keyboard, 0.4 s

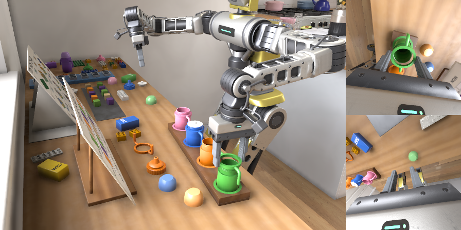R -134 351 1309, 16 97 -18, -15 20 97, 34. L 149 434 676, -1 100 0, -94 0 -33, 63. Base. Camera 543, 0 42 91, 100 -1 0

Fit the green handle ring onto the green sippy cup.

L> d1 f2 w1 q2 x10
